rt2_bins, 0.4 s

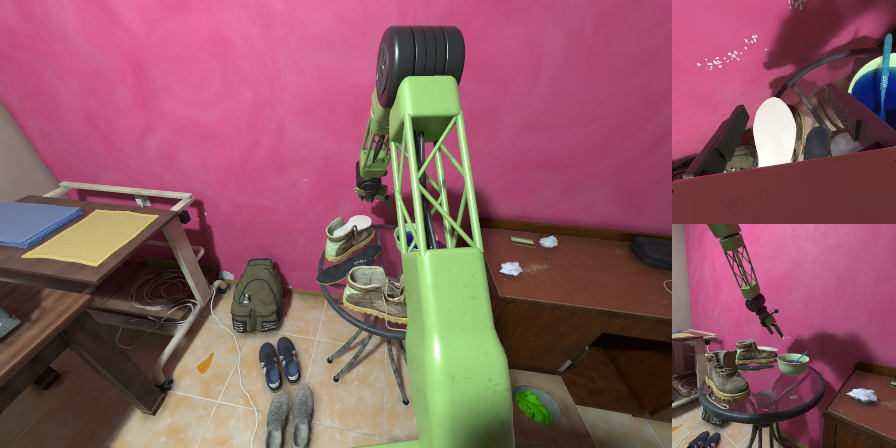R 978 -78 195, 54 -28 -79, -52 -86 -4, 104. Base. Camera 26 186 793, 80 -8 -59, -10 -99 0

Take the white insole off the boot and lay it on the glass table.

0 128 128 128 128 128 128 1 153 216 110
